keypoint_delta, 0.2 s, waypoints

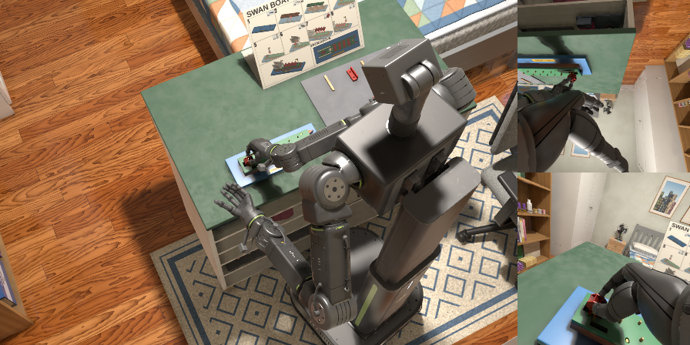R -78 1783 940, -44 90 -4, -40 -15 90, 5, tips 13 27 104, 13 51 105, 5 38 53, -8 36 47, -18 35 43. L -156 1645 741, -85 -28 46, -13 -72 -68, 81, tips 13 10 103, 18 -89 104, 3 -90 105, -11 -90 102, -24 -88 86. Base. Camera 1866, -2 90 44, 100 3 0

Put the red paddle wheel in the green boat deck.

R494499511508500485512505477t501510497i502491497m500500500r500499501l501499501 L499501500501499499502497500t500500500i500500500m500500500l500500500 B500500500
